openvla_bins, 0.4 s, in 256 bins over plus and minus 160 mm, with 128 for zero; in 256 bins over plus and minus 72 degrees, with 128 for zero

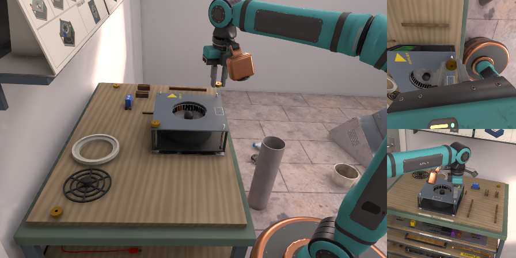R 83 -154 948, -6 83 56, 96 -11 26, 24. Camera 560, 7 -83 -56

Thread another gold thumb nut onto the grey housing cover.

128 134 132 128 128 128 42
